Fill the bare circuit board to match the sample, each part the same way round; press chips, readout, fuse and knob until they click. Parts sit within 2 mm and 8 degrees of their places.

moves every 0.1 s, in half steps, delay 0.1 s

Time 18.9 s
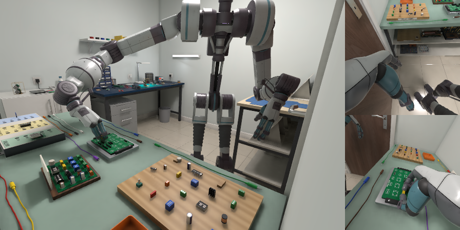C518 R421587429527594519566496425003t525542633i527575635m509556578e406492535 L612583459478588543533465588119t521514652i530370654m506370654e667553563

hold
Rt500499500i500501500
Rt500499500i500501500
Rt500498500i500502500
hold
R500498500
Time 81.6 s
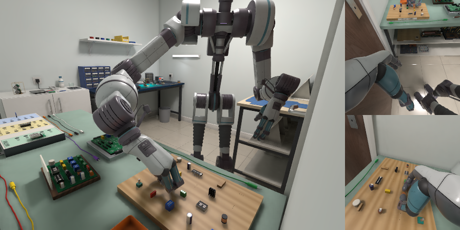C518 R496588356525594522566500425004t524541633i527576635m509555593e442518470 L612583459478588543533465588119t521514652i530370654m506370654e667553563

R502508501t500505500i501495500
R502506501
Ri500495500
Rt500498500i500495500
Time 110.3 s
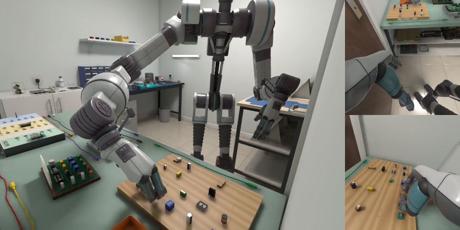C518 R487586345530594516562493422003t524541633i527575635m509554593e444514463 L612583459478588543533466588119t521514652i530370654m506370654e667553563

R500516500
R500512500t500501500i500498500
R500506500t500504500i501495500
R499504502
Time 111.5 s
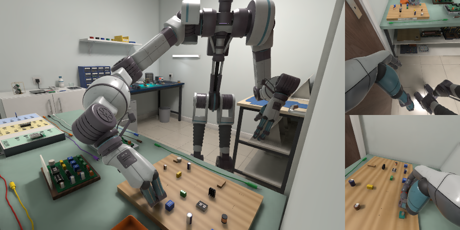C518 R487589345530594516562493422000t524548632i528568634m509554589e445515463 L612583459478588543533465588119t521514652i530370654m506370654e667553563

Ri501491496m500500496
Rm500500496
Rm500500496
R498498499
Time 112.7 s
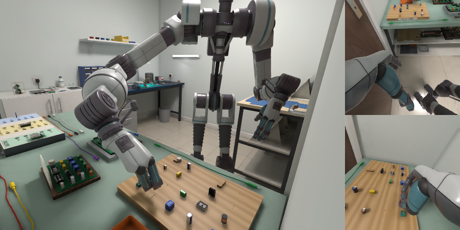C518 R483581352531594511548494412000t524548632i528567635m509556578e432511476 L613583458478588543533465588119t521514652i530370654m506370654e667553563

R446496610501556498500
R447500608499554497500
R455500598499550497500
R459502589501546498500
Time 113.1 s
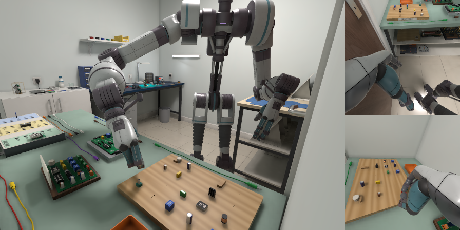C518 R472580373534594498512493401000t524548632i528567635m509556578e414501503 L612583459478588543533466588119t521514652i530370654m506370654e667553563

R461502584501544498500
R460502581500542500500
R460502581500542500500
R460500581500542500500e477458570
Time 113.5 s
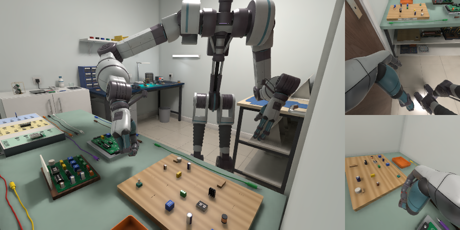C518 R464580389532594488482493402000t524548632i528567635m509556578e408495522 L612583459478588543533465588119t521514652i530370654m506370654e667553563

R460500581500544500500e474440556
R457500582500546500500e474428544
R454502590502548501500e479432543
R452502595502550501500e483438543
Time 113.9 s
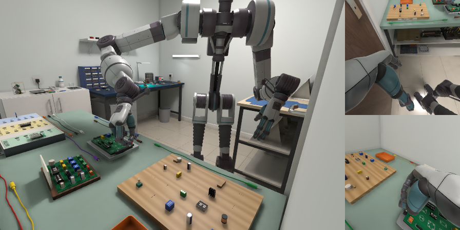C518 R455579406527594478452493412000t524548632i528567635m509556578e403482533 L612583459478588543533466588119t521514652i530370654m506370654e667553563

R456504592500548500500e487444534
R460502581500544500500
R467506562502536501500
R475512548502528501500
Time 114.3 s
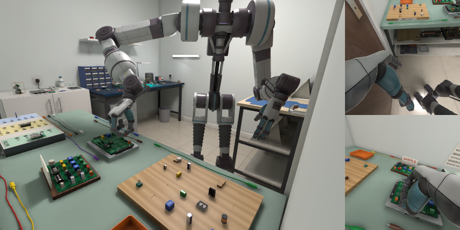C518 R447580423520593470428493431000t524548632i528567635m509556578e401471538 L612583459478588543533466588119t521514652i530370654m506370654e667553563

R484514530502518501500
R489514517502512501500
R495510509
hold
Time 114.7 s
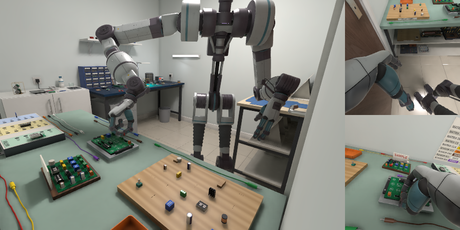C518 R445582427517593469422494438000t524548632i528567635m509556578e401471539 L612583459478588543533465588119t521514652i530370654m506370654e667553563

hold
R500500500502500501500t503509497
hold
hold
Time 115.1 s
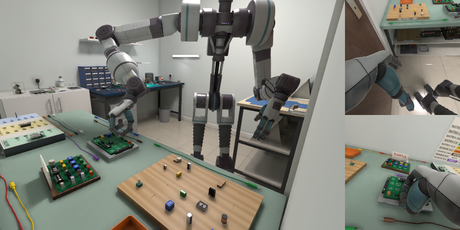C518 R445582427517594470422494438000t525548633i528567635m509556578e401471539 L612583459478588543533465588119t521514652i530370654m506370654e667553563

hold
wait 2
R500498500
hold
hold
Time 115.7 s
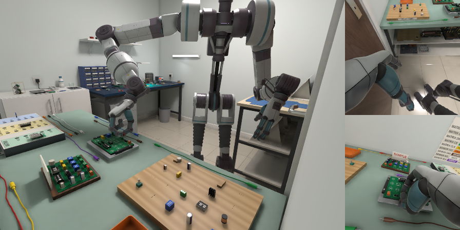C518 R445582427517594470422494438000t525548633i528567635m509556578e401471539 L612583459478588543533465588119t521514652i530370654m506370654e667553563

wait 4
R511500487
R519500478
R519502478500502500500
R510502485
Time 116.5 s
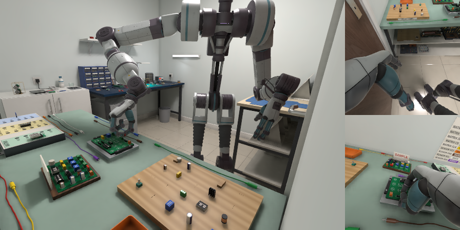C518 R447582424517594470422494438000t525548633i528567635m509556578e402476539 L612583459478588543533465588119t521514652i530370654m506370654e667553563

R505504491
R501508498
R501512503
R499512502
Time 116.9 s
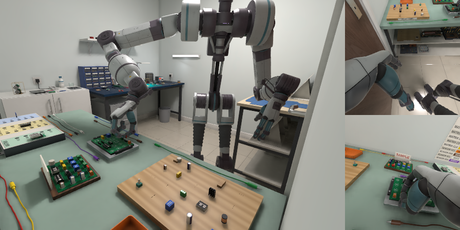C518 R448583423517594470422494438000t525548633i528567635m509556578e402479539 L612583459478588543533465588119t521514652i530370654m506370654e667553563

R500510500
R500508500
R500506500
R500508500
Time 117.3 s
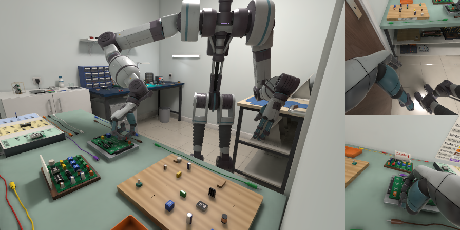C518 R448585423517594470422494438000t525548633i528567635m509556578e403481539 L612583459478588543533465588119t521514652i530370654m506370654e667553563

hold
hold
hold
R499500502
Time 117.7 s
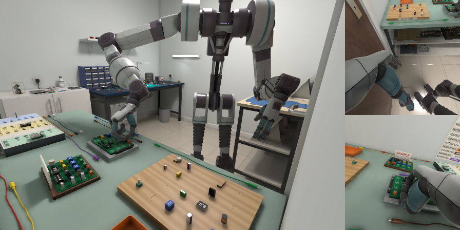C518 R448586423517594470422494438000t525548633i528567635m509556578e403481539 L612583459478588543533465588119t521514652i530370654m506370654e667553563

R497500503
hold
hold
hold
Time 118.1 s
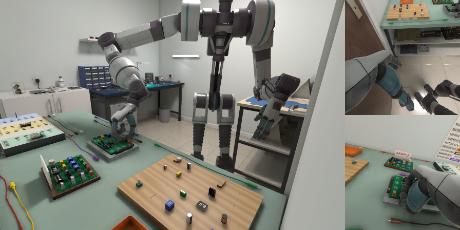C518 R448586423517594470422494438000t525548633i528567635m509556578e403481539 L612583459478588543533465588119t521514652i530370654m506370654e667553563

R503500497
R506500496
R504500495
hold
hold
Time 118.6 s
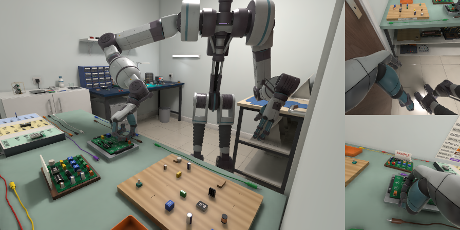C518 R449586423517594470422494438000t525548633i528567635m509556578e403482539 L612583459478588543533465588119t521514652i530370654m506370654e667553563

hold
R500500500
R497500501
hold
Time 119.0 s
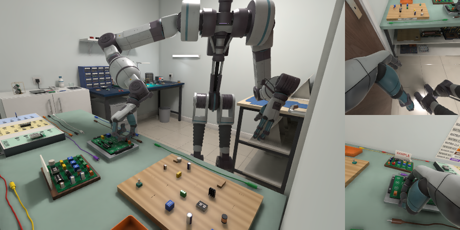C518 R449586423517594469422494438000t525548633i528567635m509556578e403482539 L612583459478588543533465588119t521514652i530370654m506370654e667553563

hold
hold
R500502500t501504498i501495497
Rt499500500i500499500
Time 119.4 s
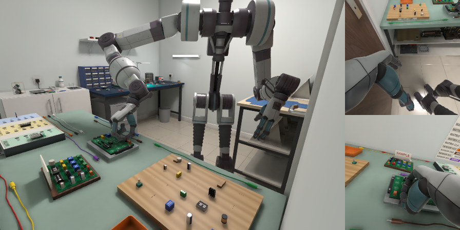C518 R448586423517594469422494438000t525547633i528567635m509556578e403482539 L612583459478588543533465588119t521514652i530370654m506370654e667553563

Rt500499500i500501500
hold
Rt501499500i500501500
Ri500501500
Rt500495500i499505500m500500501
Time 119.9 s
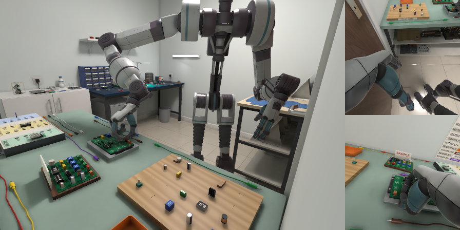C518 R448586423517594470422494438000t525545633i528569635m509556578e403482539 L612583459478588543533465588119t521514652i530370654m506370654e667553563

Rt500494500i499507500m500499506
R500498500t499496500i499505500m500500507
R500494500t499500500i499501500m500500507
R500484500m500500507
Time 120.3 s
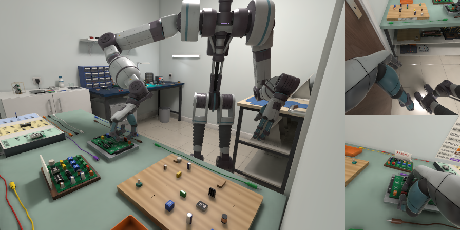C518 R448586423517594470422494438005t524540633i527576635m509556585e403481539 L612583459478588543533465588119t521514652i530370654m506370654e667553563

R502476501t500503500i500499500m500499507
R501476498504500495500t500506500i500496500
R499484497508500490500t500505500i500495500
R499496497t500504500i501495500
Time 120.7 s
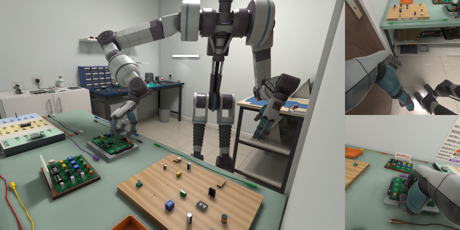C518 R449582423518594471421496438000t524545633i527573635m509555592e402477538 L612583459478588543533465588119t521514652i530370654m506370654e667553563

R501506498t500503500i501495500
R500512500t500503500i501495500
R500514500t500504500
R500516500t500500499i500499499
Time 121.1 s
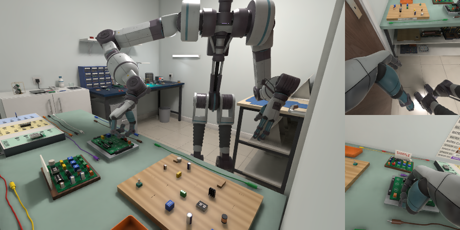C518 R449583423521594473421499438000t524549633i528567636m509555592e402478538 L612583459478588543533465588119t521514652i530370654m506370654e667553563

R500520500501500498500t500503499i500496498m500500499
R500522500t501506497i501492496m500499496
R497522501t501509496i502490495
R498522499t501509497m500500496
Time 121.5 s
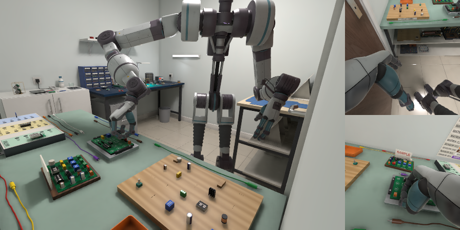C518 R449584423521594473421500438000t525550631i528565634m509554590e402479538 L613583459478588543533465588119t521514652i530370654m506370654e667553563

Rm500500496
R498512499m500500496
R498504499m500500496
R498494499m500500496
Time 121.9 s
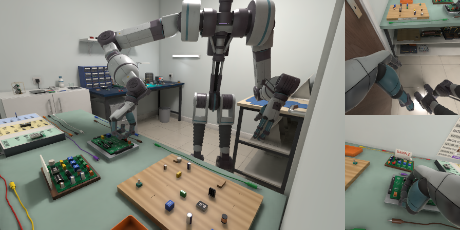C518 R449584423521594473421500438000t525551631i528565634m509554585e402478538 L613583459478588543533465588119t521514652i530370654m506370654e667553563

R500486500m500500496
R500486500m500500497
R502492501m500501498
Rm500501498
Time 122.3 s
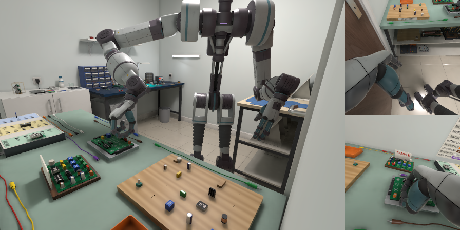C518 R449582423521594473421500438000t524551632i528565634m509554580e402476538 L612583459478588543533466588119t521514652i530370654m506370654e667553563

R500500500m500501499
R501498498
R504492495t501504498i501496497m500500503
R513484488500498500500t500495500i499505499m500498508
